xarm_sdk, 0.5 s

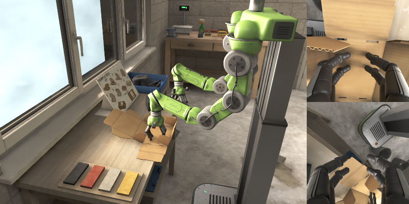R 380 -255 70, -9 26 -96, -76 60 23, 44, tips 19 -31 147, 18 30 146, -18 31 147, -18 -31 146. L 466 54 18, 0 -1 -100, 100 5 0, 35, tips 19 25 147, 18 -25 147, -18 -26 147, -18 26 147. Base. Camera 190 1238 822, 22 -88 -43, -97 -24 0
right.set_servo_cartesian([380.1, -255.1, 70.2, 166.7, 8.2, -130.3])
right.set_gripper_position(299)
right.move_thumb(18.9, -30.7, 146.5)
right.move_index(18.4, 29.7, 146.2)
right.move_middle(-18.4, 30.5, 146.6)
right.move_ring(-18.4, -30.8, 146.4)
left.set_servo_cartesian([465.7, 53.9, 17.8, -179.9, 0.3, 93.1])
left.set_gripper_position(234)
left.move_thumb(18.6, 25.3, 146.8)
left.move_index(18.4, -25.4, 146.6)
left.move_middle(-18.4, -26.5, 146.8)
left.move_ring(-18.4, 25.7, 146.8)
base.move(0.0, 0.0, 0.0)

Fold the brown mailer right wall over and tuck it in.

right.set_servo_cartesian([370.5, -261.6, 41.9, 166.7, 8.2, -131.3])
right.set_gripper_position(302)
right.move_thumb(18.9, -30.8, 146.5)
right.move_index(18.4, 29.8, 145.6)
right.move_middle(-18.4, 31.0, 146.3)
right.move_ring(-18.4, -31.1, 146.3)
left.set_servo_cartesian([460.8, 54.0, 3.5, -179.1, 0.1, 93.3])
left.set_gripper_position(256)
left.move_thumb(18.5, 24.7, 146.5)
left.move_index(18.4, -29.8, 148.5)
left.move_middle(-18.4, -20.5, 145.9)
left.move_ring(-18.4, 21.7, 146.8)
base.move(0.0, 0.1, 0.0)
